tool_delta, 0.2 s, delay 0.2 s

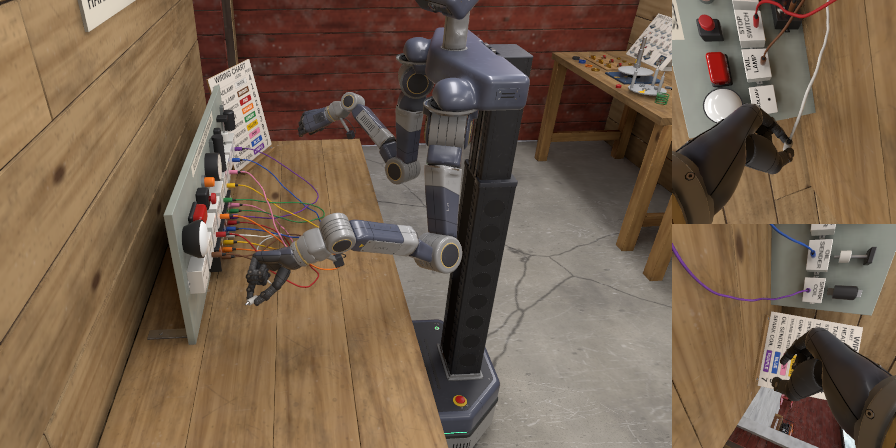R -111 762 1899, -36 64 67, -88 0 -48, 13, tips 15 27 125, 15 66 125, 6 44 74, -10 41 66, -21 40 59. L -181 760 931, -50 64 -58, 75 -1 -66, 1, tips 15 -36 123, 16 -59 124, 7 -45 63, -10 -43 56, -22 -42 51. Base. Camera 1733, 0 52 85, 100 0 0

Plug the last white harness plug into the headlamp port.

R500500500500500500499t500500499i500499500m500500500r500500500l500500499 L490458470527501522499t500493498i501508498m500500500r499500499l500500500 B500500500
